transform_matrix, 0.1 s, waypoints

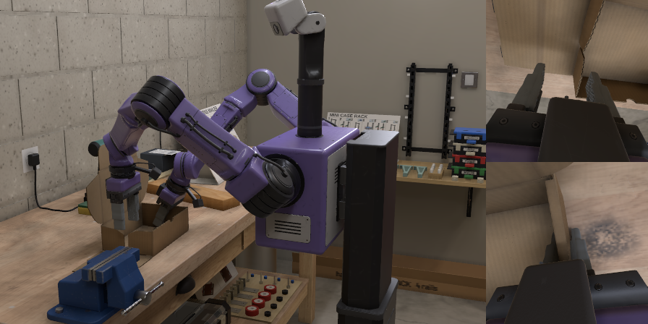R 557 -116 901, 48 1 -88, 7 -100 3, 14. L 501 141 988, 0 -5 -100, 6 -100 5, 60. Base. Camera -398 1443 1487, 39 -90 -22, -92 -40 0
right matrix: 0.877 0.074 0.475 0.557 0.080 -0.997 0.008 -0.116 0.474 0.031 -0.880 0.901; gripper: 0.014
left matrix: 0.998 0.058 0.002 0.501 0.058 -0.997 -0.049 0.141 -0.001 0.049 -0.999 0.988; gripper: 0.060
base: 0.000 0.000 0.000

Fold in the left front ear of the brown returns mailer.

right matrix: 0.867 0.057 0.495 0.559 0.079 -0.997 -0.022 -0.118 0.492 0.058 -0.868 0.897; gripper: 0.009
left matrix: 0.998 0.059 0.023 0.519 0.059 -0.998 0.001 0.234 0.023 0.000 -1.000 0.932
